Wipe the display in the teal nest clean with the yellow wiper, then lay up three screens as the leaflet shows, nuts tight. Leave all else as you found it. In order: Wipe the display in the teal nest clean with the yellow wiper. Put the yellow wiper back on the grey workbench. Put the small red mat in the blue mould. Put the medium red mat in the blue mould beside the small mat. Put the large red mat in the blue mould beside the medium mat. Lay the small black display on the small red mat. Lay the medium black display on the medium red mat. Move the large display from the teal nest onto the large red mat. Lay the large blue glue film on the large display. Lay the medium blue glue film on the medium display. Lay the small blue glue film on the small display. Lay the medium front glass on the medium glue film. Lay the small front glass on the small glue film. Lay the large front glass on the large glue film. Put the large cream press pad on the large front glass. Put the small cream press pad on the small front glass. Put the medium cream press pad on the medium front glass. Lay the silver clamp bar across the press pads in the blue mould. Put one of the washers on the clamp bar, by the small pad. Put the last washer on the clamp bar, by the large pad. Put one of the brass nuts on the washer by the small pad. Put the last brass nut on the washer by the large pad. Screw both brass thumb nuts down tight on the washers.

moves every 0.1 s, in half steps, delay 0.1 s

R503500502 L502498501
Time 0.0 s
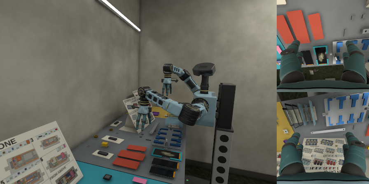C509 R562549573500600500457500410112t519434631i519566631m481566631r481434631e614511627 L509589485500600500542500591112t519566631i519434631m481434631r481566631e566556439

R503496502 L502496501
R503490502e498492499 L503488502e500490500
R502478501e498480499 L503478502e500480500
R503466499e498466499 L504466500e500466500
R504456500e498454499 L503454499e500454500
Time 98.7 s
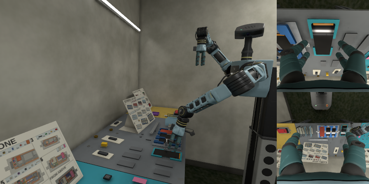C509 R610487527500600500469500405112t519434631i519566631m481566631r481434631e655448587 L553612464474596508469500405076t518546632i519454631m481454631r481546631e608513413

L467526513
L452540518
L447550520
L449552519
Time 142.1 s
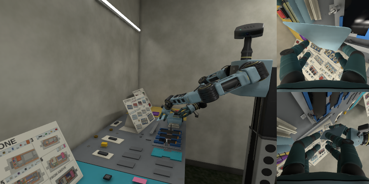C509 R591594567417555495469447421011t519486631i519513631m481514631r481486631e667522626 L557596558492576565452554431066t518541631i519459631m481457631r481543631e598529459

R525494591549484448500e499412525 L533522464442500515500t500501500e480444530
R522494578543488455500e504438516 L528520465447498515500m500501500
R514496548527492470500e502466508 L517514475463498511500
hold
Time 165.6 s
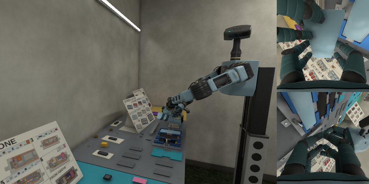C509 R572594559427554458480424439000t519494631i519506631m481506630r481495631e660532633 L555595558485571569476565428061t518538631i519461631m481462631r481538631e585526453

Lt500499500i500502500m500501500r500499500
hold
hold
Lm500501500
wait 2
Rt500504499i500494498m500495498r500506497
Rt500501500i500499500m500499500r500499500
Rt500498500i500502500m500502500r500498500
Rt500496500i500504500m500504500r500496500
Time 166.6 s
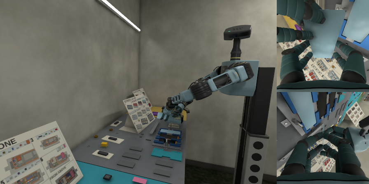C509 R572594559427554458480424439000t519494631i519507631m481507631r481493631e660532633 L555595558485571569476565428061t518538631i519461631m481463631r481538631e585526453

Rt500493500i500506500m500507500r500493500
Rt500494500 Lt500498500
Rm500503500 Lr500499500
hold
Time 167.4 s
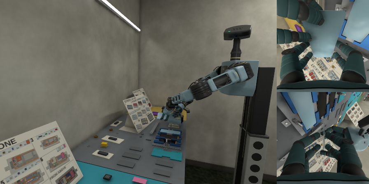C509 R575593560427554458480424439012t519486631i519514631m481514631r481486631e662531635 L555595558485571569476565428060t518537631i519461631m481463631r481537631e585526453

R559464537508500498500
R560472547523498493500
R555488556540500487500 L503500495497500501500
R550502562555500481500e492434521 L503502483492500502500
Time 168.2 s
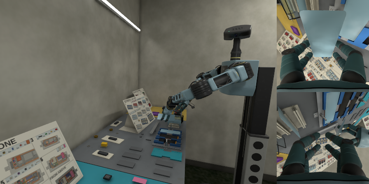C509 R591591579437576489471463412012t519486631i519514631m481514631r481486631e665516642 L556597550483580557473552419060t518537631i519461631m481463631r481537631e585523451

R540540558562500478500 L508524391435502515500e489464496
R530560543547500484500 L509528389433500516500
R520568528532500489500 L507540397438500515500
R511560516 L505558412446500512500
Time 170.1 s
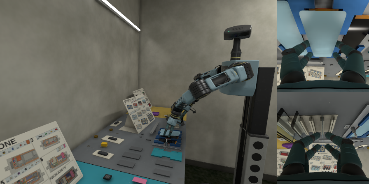C509 R597605589445583514469496405012t519486631i519514631m481514631r481486631e659520638 L557619524472595510469500405060t518537631i519461631m481463631r481537631e585525455

R503520499e488504493 L500514496
R501536498e484512488 L500516496502500504500
R501544498500502500500 L501514498
R501550498
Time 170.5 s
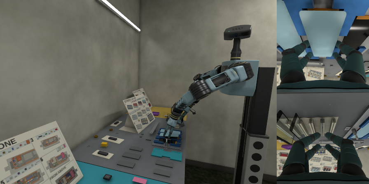C509 R597610589446583515469496405012t519486631i519514631m481514631r481486631e657522637 L557622524470595510469501405060t518537631i519461631m481463631r481537631e585527456

R503548499
R503540499 L502502501
R503530499t500505500i500494500m500495500r500505500 L500500500
R503518499
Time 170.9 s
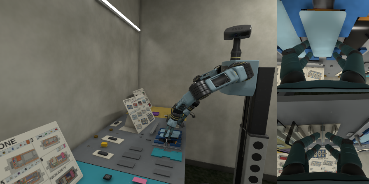C509 R597617589446583515468496405010t519487631i519513631m481513631r481487631e656526635 L557622524470595510469501405060t518537631i519461631m481463631r481537631e585527456

Rt500505500i500494500r500505500 L498500499
Rt500505500i500494500m500495500r500505500
Rt500505500m500495500r500505500
R501500498t500502500i500499500r500505500
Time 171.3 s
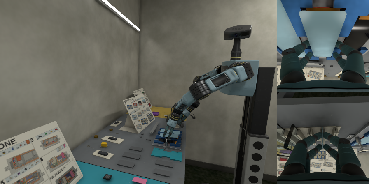C509 R597618588446583515469496405000t519493632i519507632m481507631r481492631e656526634 L557622524470595510469501405060t518537631i519461631m481463631r481537631e585527456

Rt500503498i500494497m500497498r500504498
Rt500506496i500488494m500492495r500509495
Rt500508495i500485492m500488493r500512493
Rt500508496i500486493r500511494
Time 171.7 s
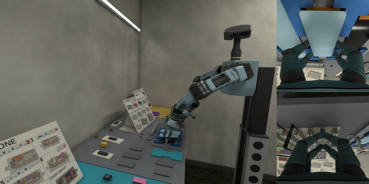C509 R597618588446583515468496405000t519494630i519505631m481506630r481494630e656527634 L557622524470595510469500405060t518537631i519461631m481463631r481537631e585527456

Ri500487494m500489495
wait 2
R502484501 Lt500499500i500501500
R502466501 Lt500501500i500501500
R503440499 Lt500502500i500498500m500498500r500502500
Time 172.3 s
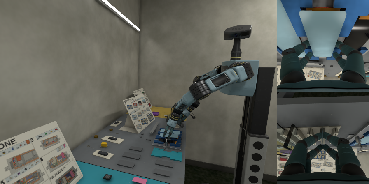C509 R597616589446583515469496405000t519494630i519506631m481506630r481494630e656526635 L557622524470595510469501405061t518538631i519461631m481463631r481537631e585527456

R503418499 Lt500504500i500496500m500496500r500504500
R501402498 Lt500503500
R501400498e513450522 Li500499500
R501416498
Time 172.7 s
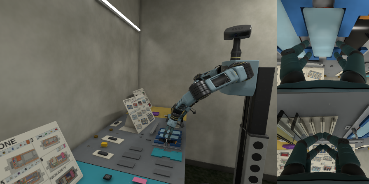C509 R597602589446583514468496405000t519494630i519505631m481506630r481494630e659519639 L557622524470595510469501405067t518541631i519458631m481460631r481540631e585527456

R501438498 Li500501500
R501464498
hold
hold
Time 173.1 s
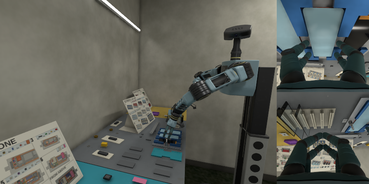C509 R597594588446583515469496405000t519494630i519505631m481506630r481494630e660515640 L557622524470595511469501405067t518541631i519459631m481460631r481540631e585527456

hold
hold
L501486498
R501498498 L501470498m500501500r500499500
R494498490495500501500 L501440498508500498500t500499500i500501500m500502500r500498500e490466473
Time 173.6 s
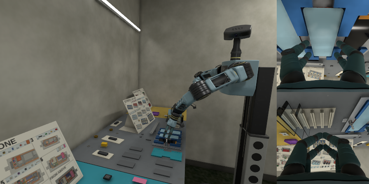C509 R597594588446583515468496405000t519494630i519505631m481506630r481494630e660515640 L557621524470595511469501405067t518541631i519459631m481460631r481540631e585526455

R484498479485500505500 L501416498516500496500t501500500i500500499m500501500r500499500e491454455
R465500461469500510500 L500392500525500494500t500499500i500501500m500502500r500499500
R448500442454500515500 L500382507533500492500i500501500m500499500r500501500
R433500428442500519500 L502386529542498488500
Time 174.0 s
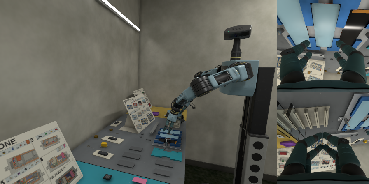C509 R592594583443582504469482407000t519494630i519505631m481506630r481494630e660516640 L557606525472594521469512406065t518541631i519459631m481461631r481539631e584518446

R427500420435500524500 L501402557552498487500
R423502418430498524500 L500426583558498485500
R426504417430498524500 L499446599560500484500
R431502424436498522500t500507497i500486493r500510495 L499460599558500485500
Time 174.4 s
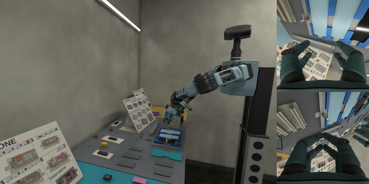C509 R580595569433570476473447420000t519494630i519505631m481506630r481494630e658523637 L556592537479586547472541413064t518540631i519460631m481460631r481540631e585517441

R442502433444500520500 L501470589551498488500e498522522
R458502450459500515500 L502478568540498491500
R472500465472500512500 L503484546527498493500
R486500480484500507500 L503490527516500496500
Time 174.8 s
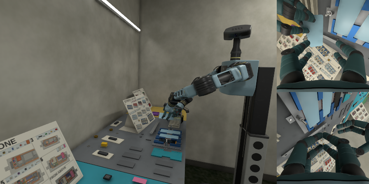C509 R571595560428556460478426436000t519494630i519505631m481506630r481494630e658532633 L556588549483573566475562425064t518540631i519460631m481460631r481540631e585520444

hold
hold
L503500499502500501500
L503500499
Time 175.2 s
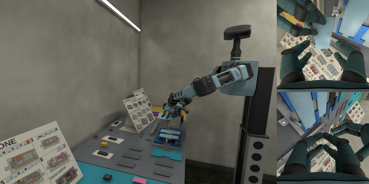C509 R570595559427554458479424439000t519494630i519505631m481506630r481494630e659534632 L556587551484571568476564427064t518540631i519460631m481460631r481540631e585520445

hold
hold
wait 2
L499508509
L496518519503502499500
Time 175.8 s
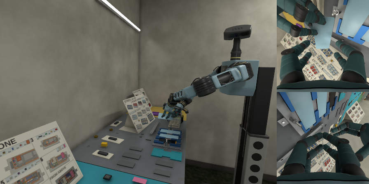C509 R570595559427553458480424439000t519494630i519505631m481506630r481494630e659534632 L556588551484571569476564427064t518540631i519460631m481460631r481540631e585520445

L493530531
L494538538505502499500
L498536536
L503530527
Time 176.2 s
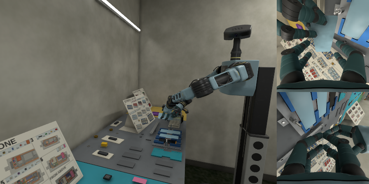C509 R570595559427554458479424439000t519494630i519505631m481506630r481494630e659534632 L555593557486570570476566429064t518540631i519460631m481460631r481540631e585524451

hold
hold
L503502502
hold
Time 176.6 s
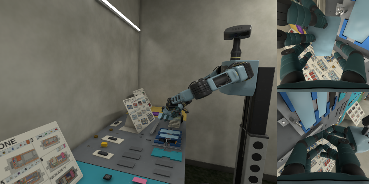C509 R570595559427553458480424439000t519494630i519505631m481506630r481494630e659534632 L555595559485569571476567429064t518540631i519460631m481460631r481540631e585525453

hold
Lt500496500i500505500m500505500r500495500
hold
Lt500495500i500505500m500505500r500495500
L504498498t500495500i500505500m500505500r500495500
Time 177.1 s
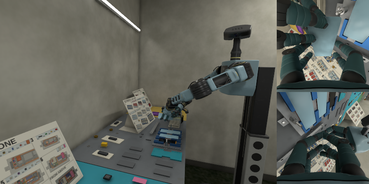C509 R570595559427553458480424439000t519494630i519505631m481506630r481494630e659534632 L555596559485569571476567429055t518536631i519465631m481465631r481535631e585525454

Lt500499500i500502500m500502500r500498500
Lm500501500r500499500
hold
Lt500498500i500502500m500502500r500498500
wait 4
Rt500503499i500493497m500495498r500505498
Rt500499500i500499500m500501500r500501500
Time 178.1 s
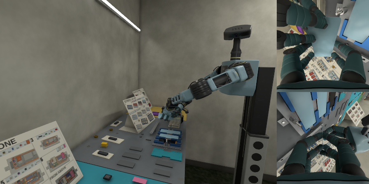C509 R570595559427553458480424439000t519493630i519505631m481506630r481494630e659534632 L555596559485569571476567429052t518535632i519466631m481468631r481532631e585525453

Rt500498500i500502500m500502500r500498500
Rt500496500i500504500m500504500r500496500
Rt500495500i500508500m500506500r500493500
Ri500507500 Lt500498500i500503500m500501500
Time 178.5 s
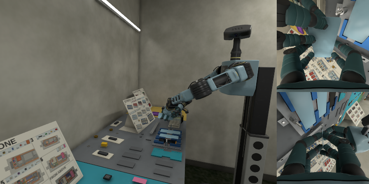C509 R570595559427553458480424439005t519489631i519510631m481511631r481490631e659534632 L555596559485569571476567429052t518534632i519466631m481468631r481532631e585525453

Lr500499500
Rt500499500
R508494502 Lt500498499
R518486508 Li500502499
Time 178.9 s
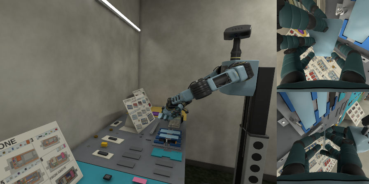C509 R570595559427553458480424439012t519486631i519514631m481514631r481486631e659534632 L555596559485569571476567429050t518533631i519467632m481468631r481532631e585525453

R534476520 Lm500501500r500499500
R552464530e539460537
R564464549511500497500e544442544
R574472571526500492500
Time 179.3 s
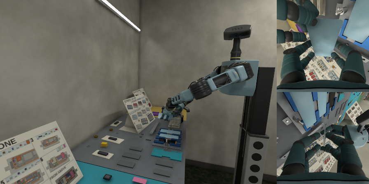C509 R576591562427554458479424439012t519486631i519515631m481514631r481486631e665528637 L555596559485569571476567430049t518532631i519468631m481469631r481531631e585525453

R578486592543498486500 L502500492497500501500t500499500
R578498608558500481500 L501502479492500502500t500500501i500499501m500499500r500501500
R575506614564500478500 L498504457484500504500
R557508585551500481500 L498504457484500504500i500499500
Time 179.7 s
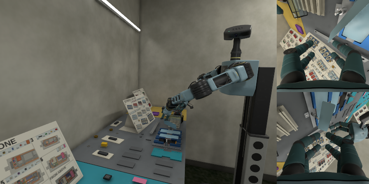C509 R588589578431567472475442423012t519486631i519514631m481514631r481486631e673516644 L555596557485571569475565428047t518532631i519468631m481469631r481531631e585525452

hold
hold
hold
hold
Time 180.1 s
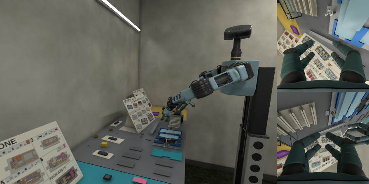C509 R593590586436575484472457414012t519486631i519514631m481514631r481486631e675513644 L555596552484575564474560424048t518532632i519468631m481468631r481532631e585524450

R501498498500500500500
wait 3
R503500499
Lt500498500i500501501m500501500r500498500
L506500497496500500500t500498499i500502500m500502499
L510502494491502499500m500502500
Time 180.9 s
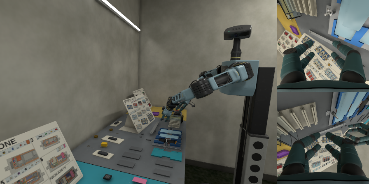C509 R593590586436575484472458414012t519486631i519514631m481514631r481486631e675513644 L555597552484575564474559424046t518531631i519468631m481469631r481531631e585523450

L519508488479502497500t500498500i500502500m500502500r500498500
L529514482465504493500t500499500m500501500r500499500
L539522477450504491500
L547526475441506491500
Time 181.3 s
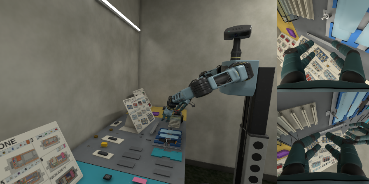C509 R593590586436575484472458414012t519486631i519514631m481514631r481486631e675513644 L558598550487583554474550417043t518529631i519470631m481471631r481530631e583522454

L550528471434506489500
L551528469433506488500
L551528469434506489500
L547528472439506489500
